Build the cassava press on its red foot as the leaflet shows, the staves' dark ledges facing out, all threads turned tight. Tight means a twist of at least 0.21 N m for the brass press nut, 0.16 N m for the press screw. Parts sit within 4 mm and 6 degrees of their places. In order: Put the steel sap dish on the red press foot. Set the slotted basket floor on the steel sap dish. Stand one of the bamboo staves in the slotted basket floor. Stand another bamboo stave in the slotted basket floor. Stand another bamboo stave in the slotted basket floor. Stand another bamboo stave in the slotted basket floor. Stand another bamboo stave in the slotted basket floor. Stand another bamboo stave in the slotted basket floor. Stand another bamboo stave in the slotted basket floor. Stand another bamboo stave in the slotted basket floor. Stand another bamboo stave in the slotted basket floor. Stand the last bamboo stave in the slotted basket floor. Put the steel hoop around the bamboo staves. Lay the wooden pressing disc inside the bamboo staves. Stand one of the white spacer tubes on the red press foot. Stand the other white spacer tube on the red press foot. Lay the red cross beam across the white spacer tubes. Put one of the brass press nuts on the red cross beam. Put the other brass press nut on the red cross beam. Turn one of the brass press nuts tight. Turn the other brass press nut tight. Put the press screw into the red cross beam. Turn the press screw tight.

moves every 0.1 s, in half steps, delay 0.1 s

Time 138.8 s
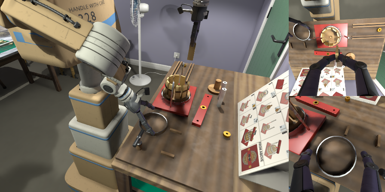C538 R509634378564577497496500400126t500425646i500574647e477539337 L554573431498600501546500589002t500510645i500492646e526485476

L499616502496578498500e526580489
L500618506496576498500e525590493
L498614506499572497500e519594491
L498584504499548497500e510572491
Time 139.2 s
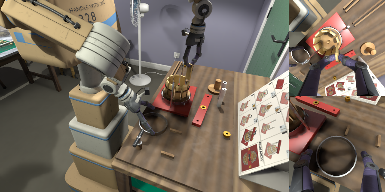C538 R509634378564577497496500400126t500425646i500574647e477540336 L554598428498600500589502546002t500510645i500492646e531501472

L498552506499524497500
L498524506
hold
L497498503
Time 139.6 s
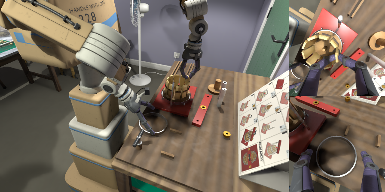C538 R509634378564577497496500400126t500425646i500574647e477540336 L554611429499600500597501523002t500510645i500492646e532512470

hold
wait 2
L498498504
L498498506
hold
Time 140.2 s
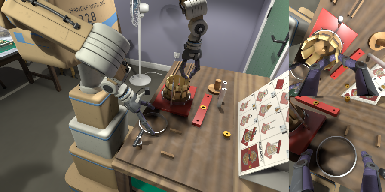C538 R509634378564577497496500400126t500425646i500574647e477540336 L554611429499600500597501524002t500510645i500492646e532512471

hold
hold
L500496500499502502500
L501496498500504504500
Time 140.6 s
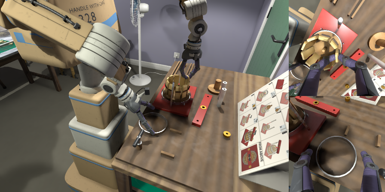C538 R509634378564577497496500400126t500425646i500574647e477540336 L554611429499600500597501523002t500510645i500492646e533512471

L501500498500504504500
L498504499e500518494
L496506498e500522496
L497506501
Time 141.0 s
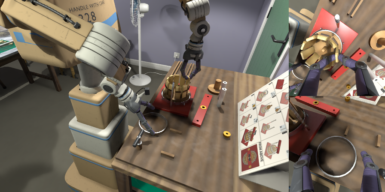C538 R509634378564577497496500400126t500425646i500574647e477540337 L554612429496600500598504521002t500510645i500492646e532513470

L497496501
R500496500
L497498501
hold
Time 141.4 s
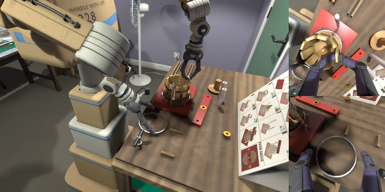C538 R509634378564577497496500400126t500425646i500574647e477539337 L555612428496600500598504521002t500510645i500492646e532514470

hold
hold
L497492501
L497486501497500501500
hold
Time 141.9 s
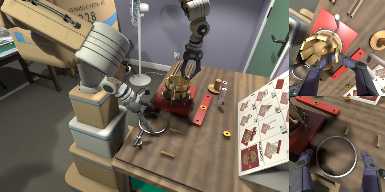C538 R509634378564577497496500400126t500425646i500574647e477539336 L555612429496600500598504521002t500510645i500492646e532514470

L497494503
hold
hold
hold
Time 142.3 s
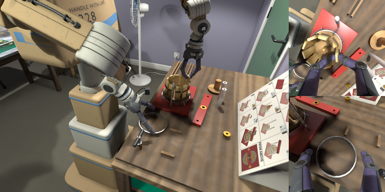C538 R509634378564577497496500400126t500425646i500574647e477539336 L555611429496600499598504521002t500510645i500492646e533513471

L496496500503500497500
L495498502506500496500
L495502502505500498500
L497506503
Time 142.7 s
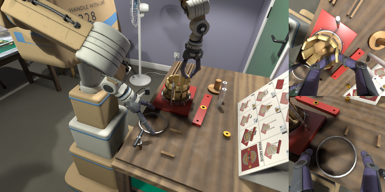C538 R509634378564577497496500400126t500425646i500574647e477539336 L554611429498600501598502521002t500510645i500492646e532513470

L497506501
L497506501
L497506503
L497508503
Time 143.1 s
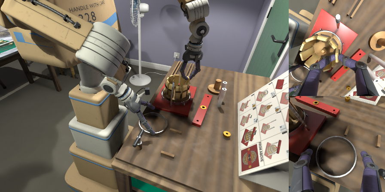C538 R509634378564577497496500400126t500425646i500574647e477539336 L554613429497600502598502521002t500510645i500492646e532515469

L497508501
L497506501
L497506501
L497506501
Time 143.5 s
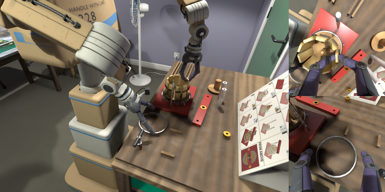C538 R509634378564577497496500400126t500425646i500574647e477539336 L554615429497600502598502521002t500510645i500492646e532516469

L497504501
L497496501
hold
L497498501
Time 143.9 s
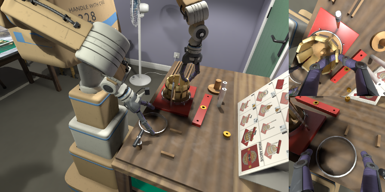C538 R509634378564577497496500400126t500425646i500574647e477539336 L554616429497600502598502521002t500510645i500492646e532517468

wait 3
Lt500484492i500522489
Lt500493497i500510496
Lt500501500i500499500
Lt500503500i500497500
Lt500505500i500496500
Lt500507500i500493500
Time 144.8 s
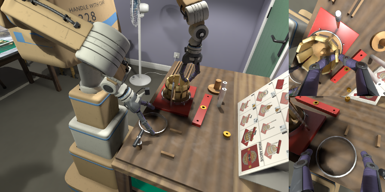C538 R509634378564577497496500400126t500425646i500574647e477539336 L554616429497600502598502521006t500512645i500490646e532517468

hold
Lt500502500
Lt500503500i500495500
R499496502501500507500e491504485 L497484503t500504500i500495500
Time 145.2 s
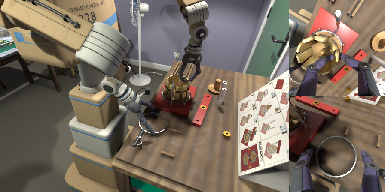C538 R509634378564577497496500400126t500425646i500574647e477539336 L554616429497600502598502521018t500518645i500484646e532517468

R501494503501500518500e484510472 L497466503500498500500
R502492501500500530500 L494442519500476500500t500505500i500495500
R503490499501500544500 L491422542501448498500i500495500
R504488500501500550500 L490426572501432498500t500505500i500494500
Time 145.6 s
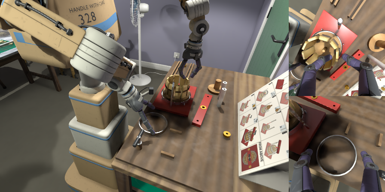C538 R509633378553585498496500400126t500425646i500574647e475540333 L554609430498600502596502529027t500522645i500479646e533512472

R506488502502500553500 L488440597500426500500
R506488502501500555500 L487454609500428500500t500504500i500496500
R504488500502500553500 L487462611500432500500e493470605
R502496501502502538500 L484468612502432501500e483468603
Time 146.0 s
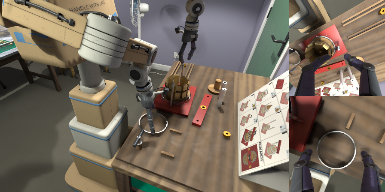C538 R510632378518598499496500400126t500425646i500574647e479534337 L552596449499600500568500573038t500527645i500473646e536505495

R499508502502500516500 L483470610502434501500e477482603
R496512498502500505500 L484474591503446499500e476486579
L488482562503462499500e480482548
L493490532502478501500
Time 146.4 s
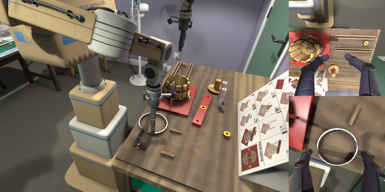C538 R510633379500600500496500400126t500425646i500574647e481534343 L550590472501600500528500596041t500529645i500472646e531500518

hold
R498498499
hold
hold
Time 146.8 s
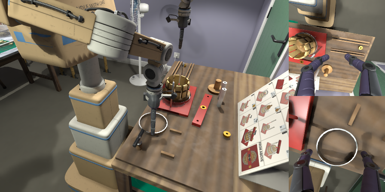C538 R510633378500600501495501400126t500425646i500574647e481534343 L549589476500600500519500598041t500529645i500472646e529498521

hold
L494496498
R496498500
hold
L496496498
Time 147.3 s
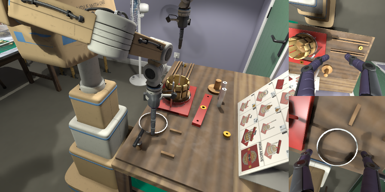C538 R510633379500600501495501400126t500425646i500574647e481534343 L549589476500600501519499598041t500529645i500472646e529498521

R498496499
hold
R498502499
R502514496498500499500
R503522497
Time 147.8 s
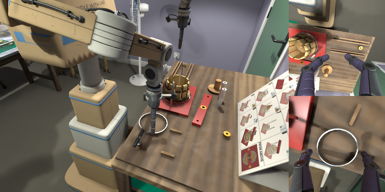C538 R510634379500600500496500400126t500425646i500574647e481534343 L549589476500600501519499598041t500529645i500472646e529498521

R501520498
R497512497
R496504498500500500500
hold
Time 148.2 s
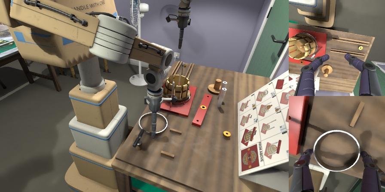C538 R511638378500600500495500400126t500425646i500574647e481537345 L549589476500600501519499598041t500529645i500472646e529498521

hold
Rt500505500i500490500
hold
Rt500505500i500495499
Rt500502501i500500501
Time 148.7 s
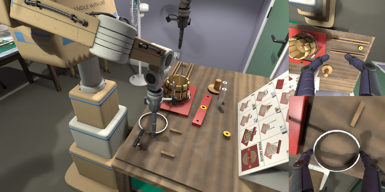C538 R511638378500600500496500400122t500429646i500567647e481537346 L549589476500600501519499598041t500529645i500472646e529498521

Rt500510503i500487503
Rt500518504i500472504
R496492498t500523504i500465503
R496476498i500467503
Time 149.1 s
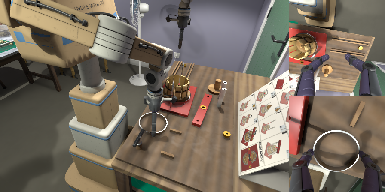C538 R511638378500600500496500400118t500431647i500566648e481537346 L549589476500600500519499598041t500529645i500472646e529498521

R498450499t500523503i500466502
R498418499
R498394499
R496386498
